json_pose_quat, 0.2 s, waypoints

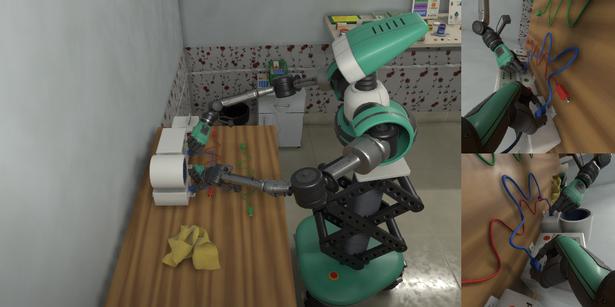R 717 -117 42, 61 0 -79, -2 100 -1, 8, tips 17 32 123, 16 64 126, 6 45 63, -10 43 56, -22 42 51. L 686 109 42, 61 -3 -79, 1 100 -3, 8, tips 18 -31 124, 17 -63 125, 7 -45 63, -10 -43 56, -22 -42 51. Base. Camera 491 1190 1074, 3 -78 -62, -100 -2 -4
{"right": {"position": [0.717, -0.117, 0.042], "rotation": [0.325, -0.009, 0.946, -0.004], "gripper": 0.008, "thumb": [0.017, 0.032, 0.123], "index": [0.016, 0.064, 0.126], "middle": [0.006, 0.045, 0.063], "ring": [-0.010, 0.043, 0.056], "little": [-0.022, 0.042, 0.051]}, "left": {"position": [0.686, 0.109, 0.042], "rotation": [0.325, 0.003, 0.946, -0.015], "gripper": 0.008, "thumb": [0.018, -0.031, 0.124], "index": [0.017, -0.063, 0.125], "middle": [0.007, -0.045, 0.063], "ring": [-0.010, -0.043, 0.056], "little": [-0.022, -0.042, 0.051]}, "base": [0.000, 0.000, 0.000]}

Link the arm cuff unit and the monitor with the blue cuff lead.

{"right": {"position": [0.708, -0.116, 0.053], "rotation": [0.325, -0.005, 0.946, -0.005], "gripper": 0.017, "thumb": [0.016, 0.025, 0.124], "index": [0.016, 0.071, 0.125], "middle": [0.006, 0.044, 0.067], "ring": [-0.010, 0.041, 0.060], "little": [-0.022, 0.041, 0.054]}, "left": {"position": [0.676, 0.109, 0.053], "rotation": [0.325, -0.001, 0.946, -0.013], "gripper": 0.017, "thumb": [0.016, -0.025, 0.124], "index": [0.016, -0.069, 0.125], "middle": [0.007, -0.045, 0.069], "ring": [-0.010, -0.042, 0.060], "little": [-0.021, -0.039, 0.054]}, "base": [-0.001, 0.000, 0.000]}
